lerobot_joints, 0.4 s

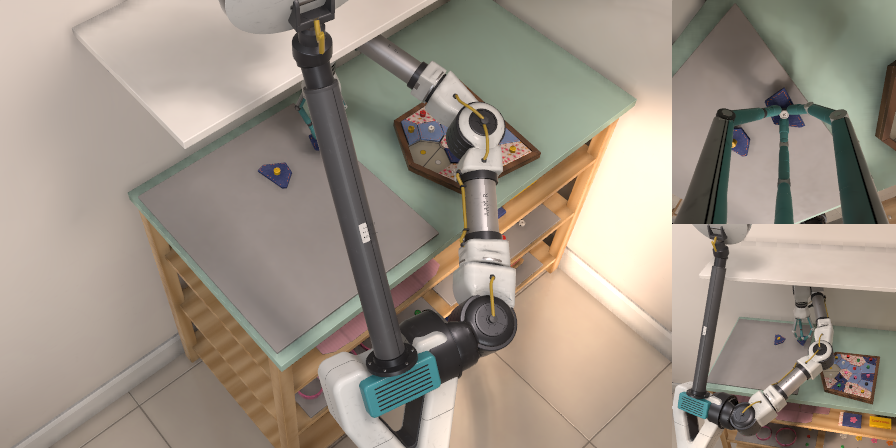R joints 143 31 -91 62 -80 107 -4, 780 -169 45, 0 0 -100, -81 -58 0, 10, tips 0 -11 199, 10 6 199, -10 6 199. Torso joints 15. Base. Camera -341 362 1445, 52 -26 -81, -45 -89 0
{"j1.pos": 142.9, "j2.pos": 31.3, "j3.pos": -90.6, "j4.pos": 61.7, "j5.pos": -79.6, "j6.pos": 106.5, "j7.pos": -3.8, "grip.pos": 6, "thumb_x.pos": 0.0, "thumb_y.pos": -11.0, "thumb_z.pos": 199.0, "index_x.pos": 10.2, "index_y.pos": 6.0, "index_z.pos": 199.0, "middle_x.pos": -10.3, "middle_y.pos": 6.0, "middle_z.pos": 199.0, "t1.pos": 14.7, "forward.pos": 0.0, "left.pos": 0.0, "turn_left.pos": 0.0}

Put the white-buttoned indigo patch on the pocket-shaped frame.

{"j1.pos": 146.1, "j2.pos": 42.2, "j3.pos": -91.3, "j4.pos": 71.8, "j5.pos": -77.9, "j6.pos": 109.3, "j7.pos": -39.4, "grip.pos": 0, "thumb_x.pos": 0.0, "thumb_y.pos": -5.5, "thumb_z.pos": 197.0, "index_x.pos": 1.9, "index_y.pos": 1.5, "index_z.pos": 195.9, "middle_x.pos": -2.0, "middle_y.pos": 1.4, "middle_z.pos": 196.0, "t1.pos": 14.8, "forward.pos": 0.1, "left.pos": -0.1, "turn_left.pos": 0.0}
